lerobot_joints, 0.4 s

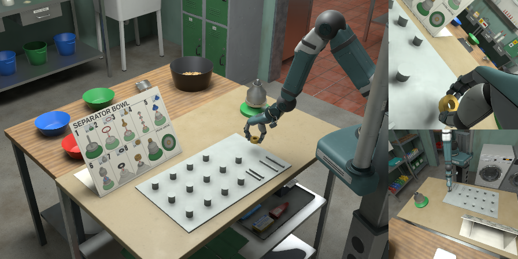R joints -31 35 131 -24 0, 445 250 69, 0 0 -100, 86 51 0, 31, tips 15 24 124, 24 68 125, 6 71 125. Torso joints 755. Base. Camera -883 1121 1158, 76 -34 -55, -41 -91 0
{"j1.pos": -31.0, "j2.pos": 35.4, "j3.pos": 131.3, "j4.pos": -23.6, "j5.pos": 0.1, "grip.pos": 32, "thumb_x.pos": 15.5, "thumb_y.pos": 23.8, "thumb_z.pos": 124.0, "index_x.pos": 23.8, "index_y.pos": 68.4, "index_z.pos": 125.0, "middle_x.pos": 6.3, "middle_y.pos": 70.7, "middle_z.pos": 125.2, "t1.pos": 754.7, "forward.pos": 0.0, "left.pos": 0.0, "turn_left.pos": 0.0}

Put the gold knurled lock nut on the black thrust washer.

{"j1.pos": -21.9, "j2.pos": 31.6, "j3.pos": 123.7, "j4.pos": -12.2, "j5.pos": 0.3, "grip.pos": 17, "thumb_x.pos": 17.7, "thumb_y.pos": 57.3, "thumb_z.pos": 111.1, "index_x.pos": 21.5, "index_y.pos": 51.6, "index_z.pos": 119.9, "middle_x.pos": 5.7, "middle_y.pos": 53.5, "middle_z.pos": 118.2, "t1.pos": 754.7, "forward.pos": 0.0, "left.pos": 0.0, "turn_left.pos": 0.0}
